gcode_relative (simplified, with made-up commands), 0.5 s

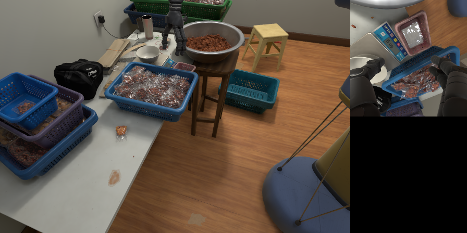R 674 -728 171, 20 26 -95, -32 93 19, 116, tips 0 -73 177, 15 66 178, -15 65 178. Camera 938 213 726, -18 -64 -74, -95 30 -3

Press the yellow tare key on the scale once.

G91 G1 X-22.9 Y21.7 Z-66.6 A4.7 B1.5 C1.8 S110.8
M100 (thumb) 0.0 3.3 -1.2
M100 (index) 0.0 4.6 0.0
M100 (middle) 0.0 4.5 0.0
